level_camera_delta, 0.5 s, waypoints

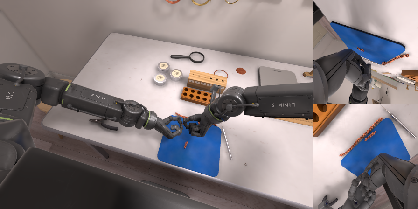R 96 517 246, -89 44 11, 41 88 -25, 0, tips 15 34 90, 16 44 92, 5 37 54, -8 34 49, -17 34 44. L 97 515 249, 93 3 37, -28 -61 75, 0, tips 15 -33 91, 16 -43 92, 6 -37 54, -8 -36 48, -18 -35 44. Camera 1325, 0 84 54, 100 0 0

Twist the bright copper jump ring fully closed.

R498498500465527500500t501510494i502491494m500501499r500500500l500502499 L500500500t500495497i501504497m500500500r500500501l501501501
